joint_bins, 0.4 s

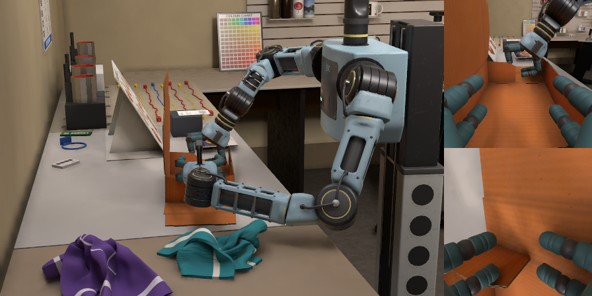R joints 79 66 -102 133 36 -68 -99, 458 -210 28, 58 0 -82, -82 1 -58, 37, tips 18 -27 111, 19 26 111, -19 26 111, -19 -27 111. L joints 16 26 -21 93 -65 71 -170, 449 35 93, -1 -100 -4, -100 1 0, 72, tips 19 44 131, 19 -44 131, -19 -44 131, -19 45 131. Torso joints 648. Base. Camera 458 1659 575, -4 -96 -26, -100 4 -2

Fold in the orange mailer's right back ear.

126 86 135 108 132 111 142 83 128 128 128 128 128 128 128 128 128 128 128 128 128 128 128 128 128 128 128 166 128 128 128 128 128 128 128 128 128 128 128 128 128 128 128 128
